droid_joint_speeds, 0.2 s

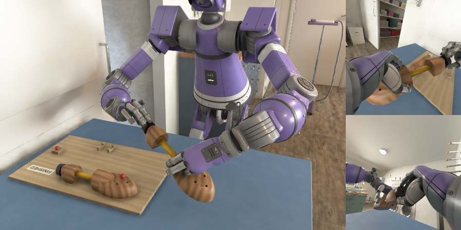R joints 59 39 -51 96 3 17 71, 555 -2 196, 34 87 -36, 49 17 86, 32, tips 15 23 124, 24 70 126, 6 70 125, -10 43 56. L joints 84 37 -50 61 108 -65 -5, 609 139 141, -32 -64 -69, -90 43 3, 55, tips 15 -11 124, 24 -80 125, 6 -82 126, -10 -43 55. Torso joints 441. Base. Camera 1166 415 559, -80 -43 -41, -47 88 -1

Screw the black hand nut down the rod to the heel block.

[-0.58, -0.24, 0.62, 0.83, 0.72, -1.91, 0.52, 0.82, 0.000, 0.000, 0.000, 0.000, 0.000, 0.000, 0.000, 0.000, 0.000, 0.000, 0.000, 0.000, 0.00, 0.00, 0.00, 0.00, 0.00, 0.00, 0.00, 0.58, 0.000, 0.000, 0.000, 0.000, 0.000, 0.000, 0.000, 0.000, 0.000, 0.000, 0.000, 0.000, 0.000, 0.000, 0.000, 0.00]
